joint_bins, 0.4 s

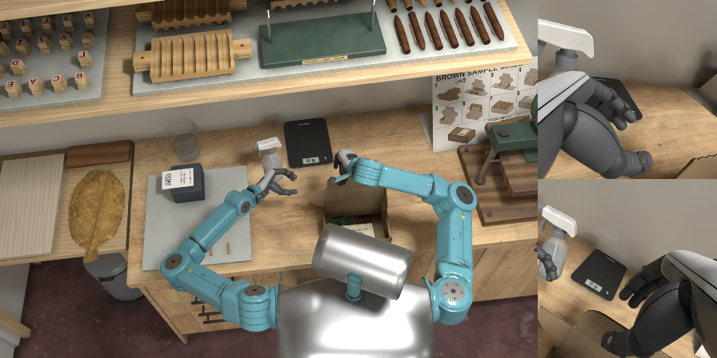R joints 86 19 -61 109 51 -99 77, 485 -7 294, 5 21 -98, 100 4 6, 43, tips 15 18 125, 21 76 125, 4 76 125. L joints 54 55 -62 101 82 -22 55, 541 139 155, 3 -87 -50, -100 -3 0, 40, tips 15 -20 124, 21 -74 126, 4 -75 125. Torso joints 384. Base. Camera -391 107 1676, 53 6 -84, -1 -100 -8

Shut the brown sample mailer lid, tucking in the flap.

108 128 114 132 107 142 133 85 128 133 128 128 124 128 128 124 128 132 121 122 130 99 129 158 106 128 128 128 128 128 128 128 128 128 129 128 128 128
